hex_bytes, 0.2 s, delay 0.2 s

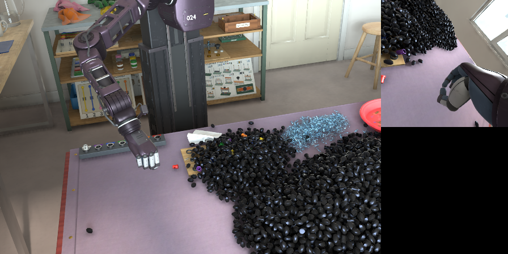R -157 657 942, 0 100 0, 67 0 -74, 0, tips 14 30 90, 16 46 92, 5 37 60, -8 34 54, -18 33 48. Base. Camera 733, -3 49 87, 100 7 0

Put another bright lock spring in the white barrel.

76C8077FE8047F99CAFFF800800800800800800800800800800800800800800800800800800
